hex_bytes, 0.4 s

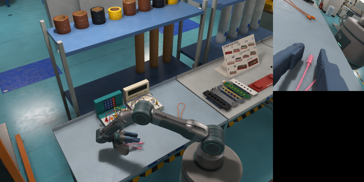R -34 1293 1088, 92 37 16, 24 -17 -96, 32. Base. Camera 1347, -2 63 78, 100 3 0

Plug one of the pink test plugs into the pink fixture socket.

7137B79557617E3841CA4800800800
